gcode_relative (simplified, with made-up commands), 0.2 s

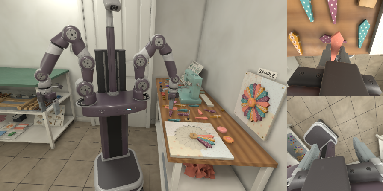R 92 -393 128, 1 0 -100, -56 -83 0, 94. L 108 409 71, -1 0 -100, 84 -54 -1, 24. Base. Camera 1017 -108 576, -88 29 -38, 30 95 3

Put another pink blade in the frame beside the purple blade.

T2 G91 G1 X54.0 Y-9.2 Z0.3 A0.2 B0.3 C-8.2 S18.4
